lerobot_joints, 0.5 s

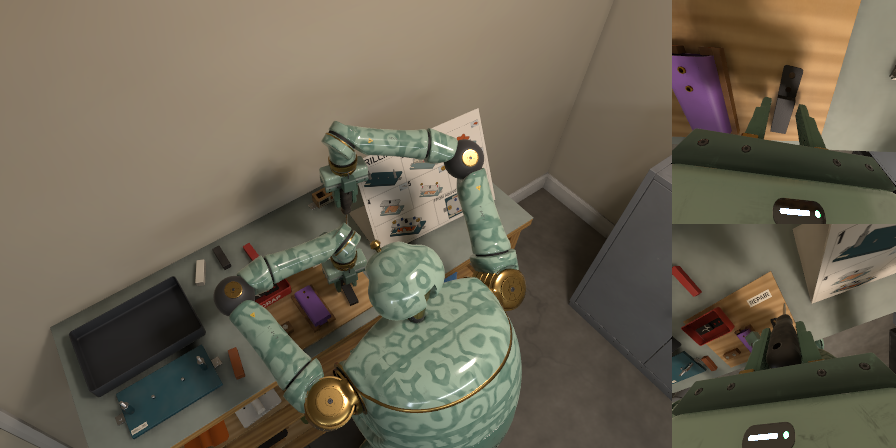R joints 149 17 -104 77 -92 123 -151, 512 -76 249, 0 1 -100, -24 -97 -1, 33. L joints 121 15 -93 113 -109 103 54, 409 5 39, 1 0 -100, -19 -98 -1, 36. Torso joints 189. Base. Camera -223 366 1269, 53 -29 -79, -55 -83 -6
{"right_j1.pos": 149.1, "right_j2.pos": 16.8, "right_j3.pos": -104.2, "right_j4.pos": 76.6, "right_j5.pos": -91.9, "right_j6.pos": 122.9, "right_j7.pos": -150.8, "right_grip.pos": 30, "left_j1.pos": 120.9, "left_j2.pos": 14.8, "left_j3.pos": -93.0, "left_j4.pos": 113.1, "left_j5.pos": -108.9, "left_j6.pos": 103.1, "left_j7.pos": 53.9, "left_grip.pos": 32, "t1.pos": 188.8, "forward.pos": 0.0, "left.pos": 0.0, "turn_left.pos": 0.0}

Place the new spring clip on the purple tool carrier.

{"right_j1.pos": 149.2, "right_j2.pos": 16.7, "right_j3.pos": -104.2, "right_j4.pos": 76.6, "right_j5.pos": -91.9, "right_j6.pos": 123.0, "right_j7.pos": -150.9, "right_grip.pos": 0, "left_j1.pos": 119.5, "left_j2.pos": 14.4, "left_j3.pos": -94.2, "left_j4.pos": 113.2, "left_j5.pos": -110.1, "left_j6.pos": 101.8, "left_j7.pos": 54.0, "left_grip.pos": 32, "t1.pos": 188.8, "forward.pos": 0.0, "left.pos": 0.0, "turn_left.pos": 0.0}
